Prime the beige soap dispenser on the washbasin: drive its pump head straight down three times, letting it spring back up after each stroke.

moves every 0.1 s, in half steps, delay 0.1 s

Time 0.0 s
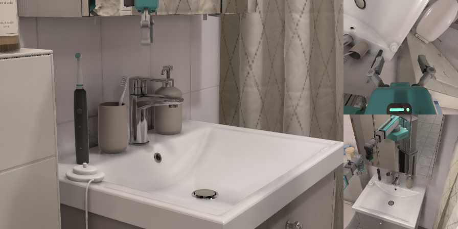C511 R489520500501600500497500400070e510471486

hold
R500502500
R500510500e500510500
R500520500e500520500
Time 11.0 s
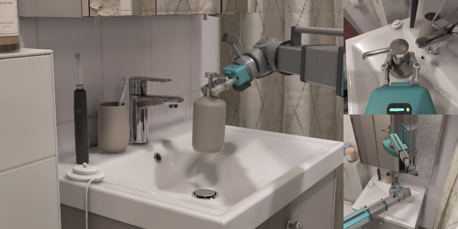C511 R523552564422540452447500585032e569532563

R493500490500492500500
hold
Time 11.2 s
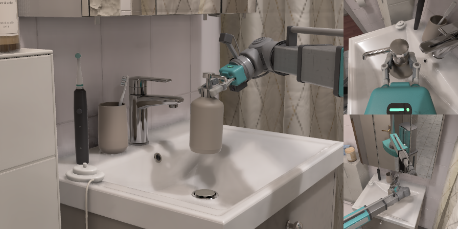C511 R522552561425540448443500582032e566532563

R502498499
R502498499
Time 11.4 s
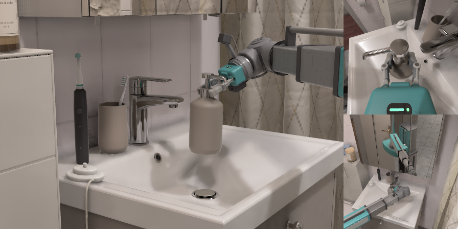C511 R522552561425540448443500582032e566532563

hold
R500508500e501512502
R500522500e501526502
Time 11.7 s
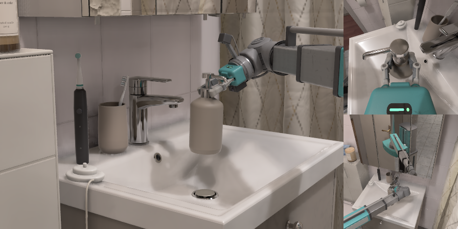C511 R522552561425540448443500582032e566533563

R500536500e500536500
R502548499e500542500
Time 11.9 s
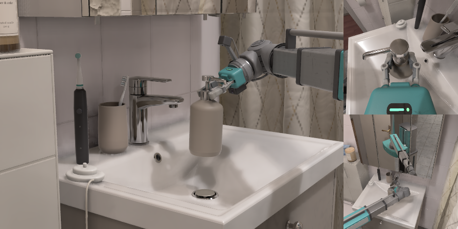C511 R522555561424540448443500582032e566537563

R502554499e499544498
R502550499e500544500
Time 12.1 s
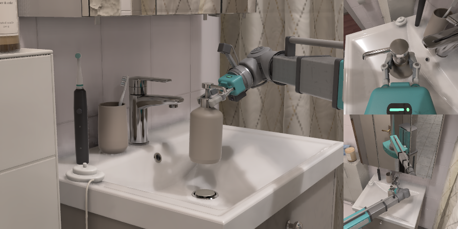C511 R522561561425541448443500582032e566542563

R500548500e500544500
R500546500e500544500
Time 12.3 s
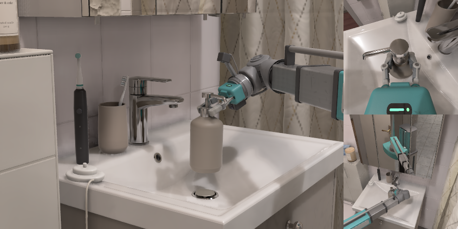C511 R522565561425541448443500582032e566544563

R502548499e500544500
R502544499e502542501
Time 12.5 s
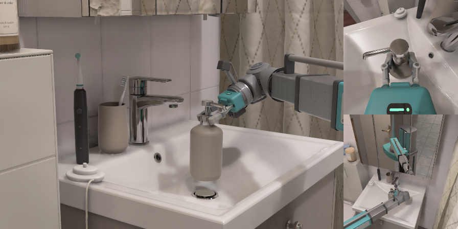C511 R522571561425541448443500582032e566552563

R502534499e502542501
R500516500e501524502
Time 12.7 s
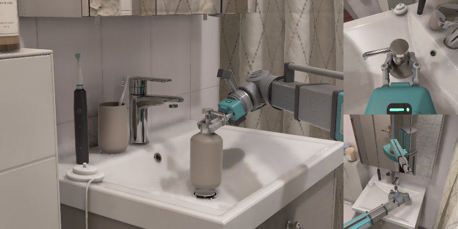C511 R522574561425541448443500582032e566554563

Re501506502
hold
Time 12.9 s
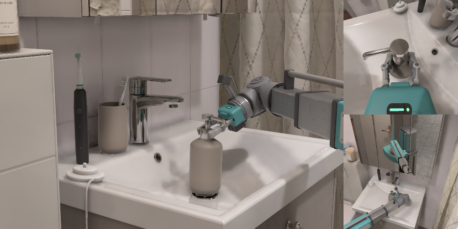C511 R522577561424540448443500582032e566557563

hold
hold
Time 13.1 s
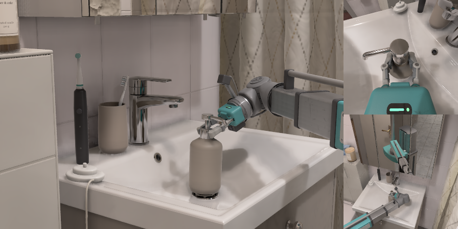C511 R522577561424540448443500582032e566557563

R493498504
R483498507
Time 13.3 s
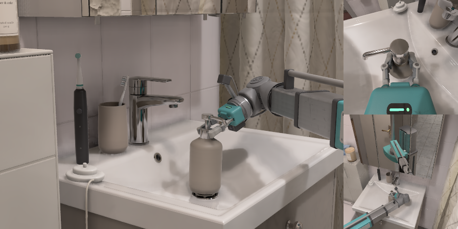C511 R521577562424540448443500582032e565557563

R474500512
R472500512
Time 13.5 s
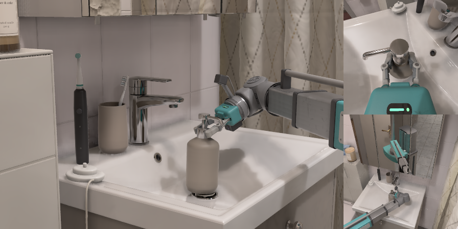C511 R519577563424540448443500582032e564557564

R476502511501500498500
R483506507
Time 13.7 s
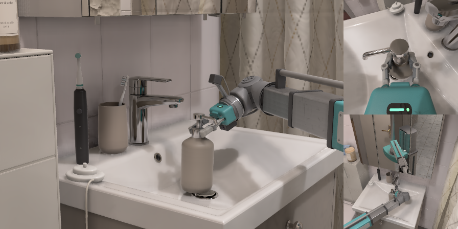C511 R516577564425540448443500582032e561557565

R491506505503500497500
R496506501503500497521
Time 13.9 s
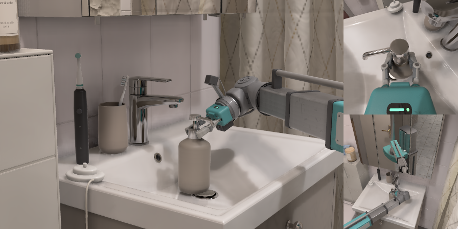C511 R514578565425542448443500582032e559557566

R499504498501500498500
hold
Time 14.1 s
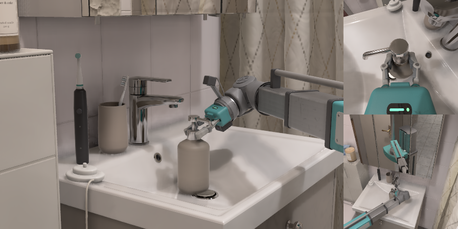C511 R514578565426543449443500582038e558557566

hold
hold
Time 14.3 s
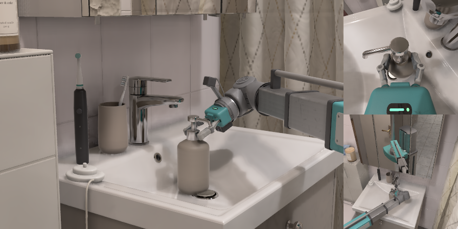C511 R514579565426543449443500582052e558557566

hold
hold
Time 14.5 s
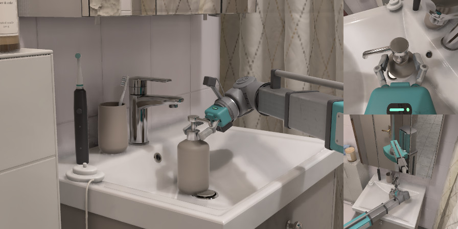C511 R514579565426543449443500582053e558557566

hold
R509498508
R519496515499500502500
R530488525495500506500
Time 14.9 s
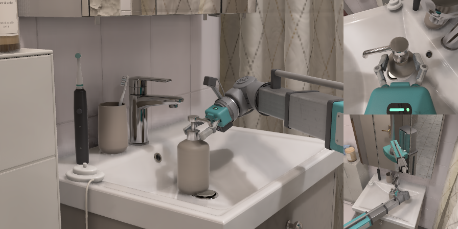C511 R515579565426543449443500582053e559557566

R538478529493500510460
R532464524489500518460
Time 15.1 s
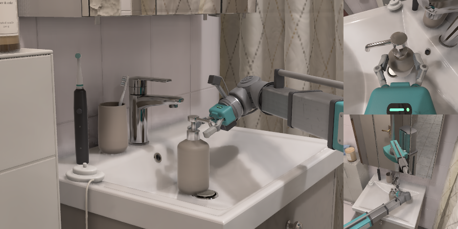C511 R519577569425540448443500582053e564557571

R520454513484500523460
R507452504482500524460
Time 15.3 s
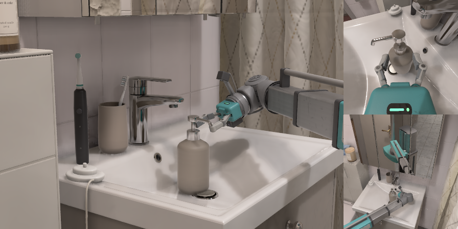C511 R522574571422534447443500582048e566557572

R502452501484500523460
R499462498487500518500
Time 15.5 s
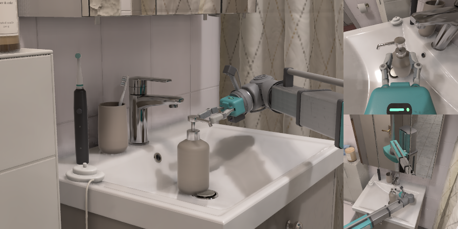C511 R523568571419521444443500582027e569557574

R497474497491500511500
R498486499495500506500
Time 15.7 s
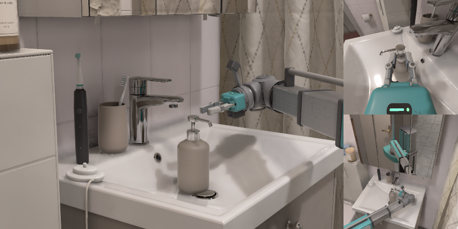C511 R523565571419515444443500582014e569557574

hold
hold
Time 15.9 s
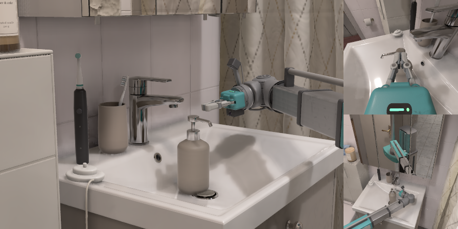C511 R523563571418511444443500582000e569557574

hold
R486500489
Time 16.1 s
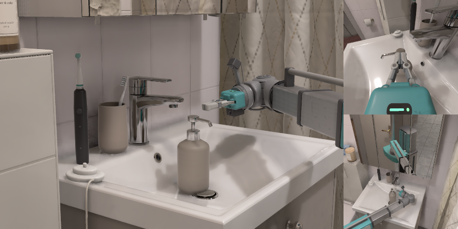C511 R523563571418511444443500582000e569557574

R473500479
R468502476501500498500
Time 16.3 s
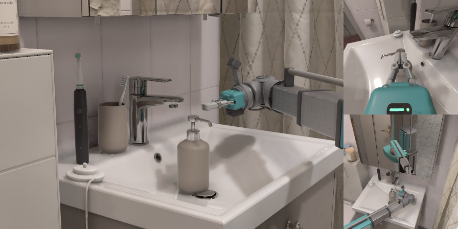C511 R522563570418511444443500582000e568557573

R471508479503500497500
R482520489507500490500
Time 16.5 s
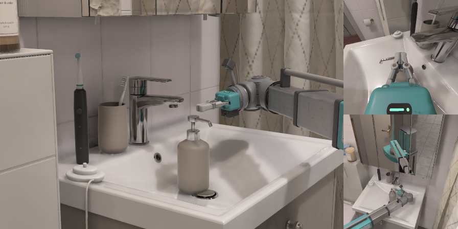C511 R517563567418512444443500582000e563557570

R494530495510500485500
R500532500512500484500
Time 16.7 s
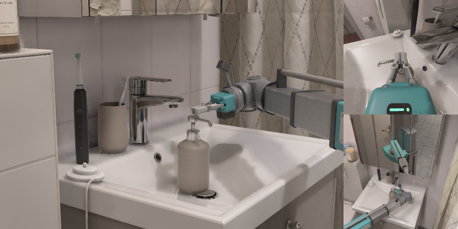C511 R516566566419517444443500582000e562557569

R498530501510500485500
R498524501509500487500
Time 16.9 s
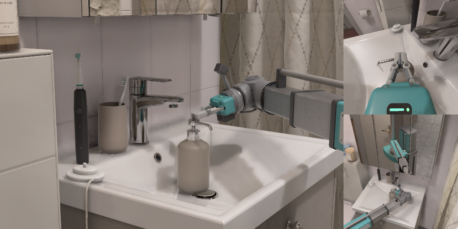C511 R516569566420524445443500582000e562557569

R500522500507500490500
hold
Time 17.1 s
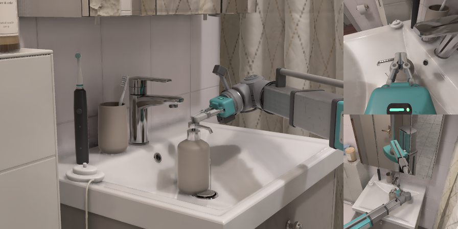C511 R516569566420526445443499582000e562557569

hold
hold
